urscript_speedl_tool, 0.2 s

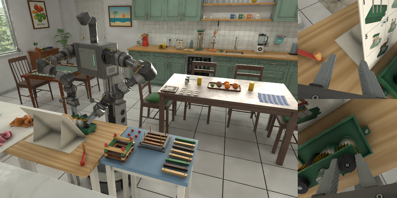R -595 739 1416, 0 100 0, -80 0 60, 29. L -409 675 1183, -68 70 -21, -30 0 96, 41. Base. Camera 880, 0 40 92, 100 1 0

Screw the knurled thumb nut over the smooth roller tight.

speedl(in_tool([0.000, 0.000, 0.002, 0.00, 0.00, 2.08]), a=5) # right
rq_move(255) # right
speedl(in_tool([0.000, 0.000, 0.000, 0.00, 0.00, 0.00]), a=5) # left
rq_move(161) # left
set_base([0.000, 0.000, 0.00])
